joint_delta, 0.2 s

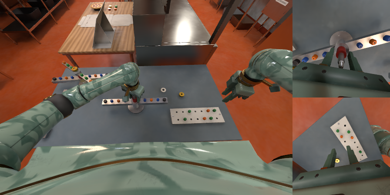R joints 18 71 -19 118 112 -119 3, 352 -401 189, 0 -1 -100, -94 34 0, 34. L joints 51 18 -67 97 94 -123 80, 405 57 101, 0 -1 -100, 49 87 -1, 45. Torso joints 445. Base. Camera 102 -2 616, 51 -1 -86, -3 -100 0

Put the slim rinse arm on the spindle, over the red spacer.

L521505496515534482525500 B500500500
